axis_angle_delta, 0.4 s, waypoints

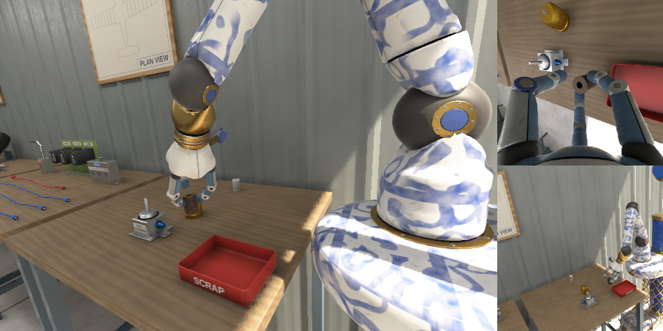R 489 90 992, 45 -27 -85, -71 46 -53, 35, tips 0 -32 147, 20 10 151, -20 10 152. Base. Camera 131 444 1171, 48 -84 -25, -87 -48 -8

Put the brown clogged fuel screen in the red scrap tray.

position: -9.4 1.2 -3.2; rotation: 0.32 0.64 -0.70 4.5; gripper: 2.0; thumb: 0.0 0.0 0.0; index: -0.6 -0.1 -0.2; middle: 0.5 -0.1 -0.1
base: 0.0 0.0 0.0
